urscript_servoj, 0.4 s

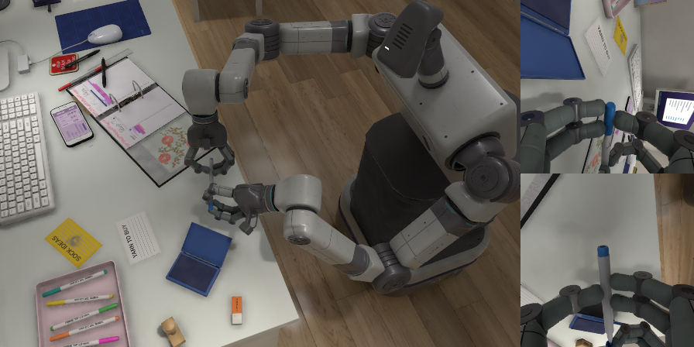R joints 116 24 -65 90 90 -96 -99, 754 -34 83, 7 30 -95, -96 27 1, 4, tips 0 -12 129, 12 10 130, -12 10 130. L joints 65 6 -8 111 -152 81 -12, 788 64 104, 78 -45 -44, 35 -28 89, 6, tips 0 14 129, 12 -9 131, -12 -9 131. Torso joints 13. Camera 854 587 988, -19 -53 -83, -94 34 1
servoj([2.0221, 0.4220, -1.1339, 1.5727, 1.5625, -1.6730, -1.7313]) # right
rq_move(246) # right
set_thumb([0.000, -0.012, 0.129]) # right
set_index([0.012, 0.010, 0.130]) # right
set_middle([-0.012, 0.010, 0.130]) # right
servoj([1.1355, 0.0972, -0.1387, 1.9318, -2.6490, 1.4156, -0.2069]) # left
rq_move(244) # left
set_thumb([0.000, 0.014, 0.129]) # left
set_index([0.012, -0.009, 0.131]) # left
set_middle([-0.012, -0.009, 0.131]) # left
set_torso([0.013])

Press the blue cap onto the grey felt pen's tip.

servoj([2.0259, 0.4089, -1.1353, 1.5614, 1.5594, -1.6727, -1.7294]) # right
rq_move(255) # right
set_thumb([0.000, -0.007, 0.125]) # right
set_index([0.012, 0.005, 0.127]) # right
set_middle([-0.012, 0.007, 0.129]) # right
rq_move(255) # left
set_thumb([0.000, 0.011, 0.128]) # left
set_index([0.012, -0.006, 0.130]) # left
set_middle([-0.012, -0.006, 0.129]) # left
